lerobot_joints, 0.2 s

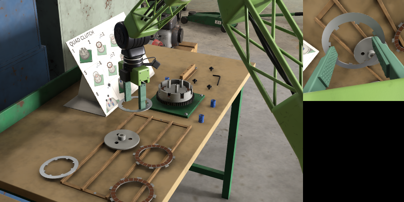R joints 3 44 86 0 52 86, 946 -41 103, -3 0 -100, -100 -3 3, 70. Torso joints 578. Base. Camera -67 646 765, 71 -53 -47, -60 -80 1
{"j1.pos": 2.6, "j2.pos": 43.9, "j3.pos": 85.9, "j4.pos": -0.2, "j5.pos": 52.2, "j6.pos": 86.0, "grip.pos": 67, "t1.pos": 577.6, "forward.pos": 0.0, "left.pos": 0.0, "turn_left.pos": 0.0}

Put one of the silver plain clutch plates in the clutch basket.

{"j1.pos": 5.6, "j2.pos": 44.7, "j3.pos": 82.8, "j4.pos": -0.7, "j5.pos": 54.1, "j6.pos": 82.2, "grip.pos": 72, "t1.pos": 577.7, "forward.pos": 0.0, "left.pos": 0.1, "turn_left.pos": 0.0}
